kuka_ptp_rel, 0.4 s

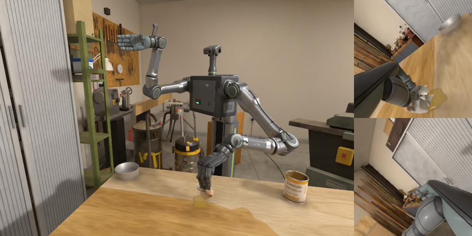R joints 86 0 103 -1 -101 98, 709 59 843, 59 79 -17, 80 -60 2, 114, tips 18 -13 147, 25 124 148, 5 125 149, -15 125 145, -33 123 122. L joints -4 52 117 35 -53 8, 553 507 159, 27 15 -95, -94 24 -23, 0, tips 18 -47 149, 25 -63 150, 5 -61 149, -15 -57 145, -33 -60 130. Torso joints 695. Camera 1068 1072 645, -53 -82 -22, -84 54 0

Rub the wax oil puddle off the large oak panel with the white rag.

R: PTP_REL {A1 0.04, A2 -0.08, A3 0.01, A4 -0.08, A5 -0.04, A6 -0.03}
L: PTP_REL {A1 0.88, A2 -1.74, A3 0.03, A4 -0.68, A5 -1.29, A6 -0.77}
L: GRIP(0.1)
